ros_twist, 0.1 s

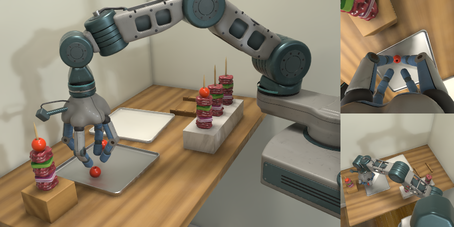R 458 440 65, 0 0 -100, 57 -82 0, 34, tips 0 -27 158, 27 0 158, 0 27 158, -26 0 158. Base. Camera -252 828 507, 68 -62 -40, -69 -72 -5

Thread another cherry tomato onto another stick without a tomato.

twist: {linear: {x: 0.000, y: 0.000, z: -0.079}, angular: {x: 0.00, y: 0.00, z: 0.26}}
gripper: {position: 0.034}
thumb: {thumb_x: 0.000, thumb_y: 0.000, thumb_z: 0.000}
index: {index_x: 0.000, index_y: 0.000, index_z: 0.000}
middle: {middle_x: 0.000, middle_y: 0.000, middle_z: 0.000}
ring: {ring_x: 0.000, ring_y: 0.000, ring_z: 0.000}
cmd_vel: {linear: {x: 0.000, y: 0.000}, angular: {z: 0.00}}
